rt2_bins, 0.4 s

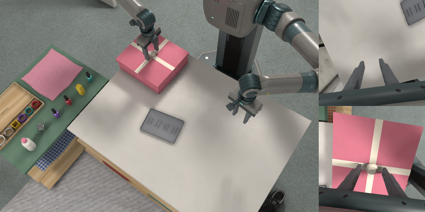R 449 -230 115, 0 0 -100, -100 5 0, 65. L 558 338 212, 0 0 -100, -15 -99 0, 46. Base. Camera 1190 505 1527, -32 -33 -89, -59 80 -8

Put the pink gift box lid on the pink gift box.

0 129 126 161 128 128 128 114 128 128 128 128 128 128 164 128 128 128
